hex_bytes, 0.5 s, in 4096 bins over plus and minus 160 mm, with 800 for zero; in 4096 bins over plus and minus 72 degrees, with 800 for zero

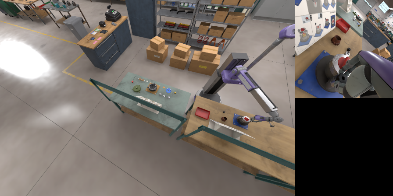R 1355 1485 370, 0 100 0, -86 0 51, 20, tips 20 29 122, 24 63 123, 6 65 123, -8 29 64, -17 31 56. Base. Camera 1626, -8 88 47, 100 9 0

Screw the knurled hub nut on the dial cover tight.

7FC80575F7FF8007F3BBA7F67A881280385080A80184A80980E7F981A7FA800810800800800
